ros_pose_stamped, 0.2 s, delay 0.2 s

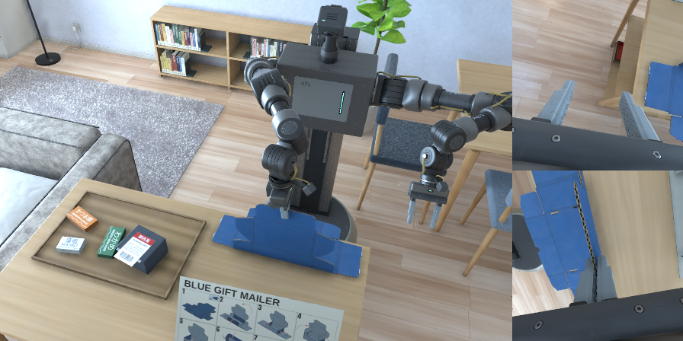R 671 -15 264, 0 14 -99, 100 -2 0, 2. L 510 398 175, 58 0 -82, 0 -100 0, 60. Base. Camera 1499 108 1227, -70 -18 -69, -26 96 1
right_pose: {position: {x: 0.6706, y: -0.0151, z: 0.2639}, orientation: {x: -0.712, y: -0.698, z: -0.048, w: 0.049}}
right_gripper: {position: 0.0022}
left_pose: {position: {x: 0.5096, y: 0.3977, z: 0.1750}, orientation: {x: 0.953, y: -0.002, z: 0.303, w: 0.001}}
left_gripper: {position: 0.0601}
base: {forward: 0.0000, left: 0.0000, turn_left: 0.000}

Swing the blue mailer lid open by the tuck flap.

right_pose: {position: {x: 0.6697, y: -0.0246, z: 0.2789}, orientation: {x: -0.712, y: -0.695, z: -0.072, w: 0.069}}
right_gripper: {position: 0.0505}
left_pose: {position: {x: 0.5096, y: 0.3978, z: 0.1749}, orientation: {x: 0.953, y: -0.002, z: 0.303, w: 0.001}}
base: {forward: 0.0001, left: 0.0000, turn_left: 0.000}
